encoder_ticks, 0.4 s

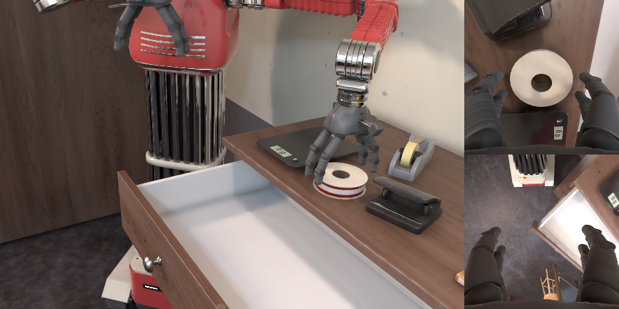R joints 94 -3 -64 81 -95 115 172, 462 93 1074, 0 0 -100, 0 100 0, 126, tips 18 -74 147, 18 74 147, -18 74 147, -18 -74 147. L joints 99 70 -106 81 -87 78 -40, 510 538 862, 0 0 -100, 64 -77 0, 123, tips 18 69 147, 18 -69 147, -18 -69 147, -18 69 147. Torso joints 395. Camera 1412 528 1314, -87 -22 -44, -26 97 3
3123,2015,1315,2966,973,3359,4010,126,18,-74,147,18,74,147,-18,74,147,-18,-74,147,3173,2846,839,2971,1062,2938,1593,123,18,69,147,18,-69,147,-18,-69,147,-18,69,147,395

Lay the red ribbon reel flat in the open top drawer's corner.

3123,2015,1315,2966,973,3359,4010,126,18,-74,147,18,74,147,-18,74,147,-18,-74,147,3152,2843,836,2966,1060,2914,1593,112,18,64,147,18,-63,147,-18,-63,147,-18,62,147,395
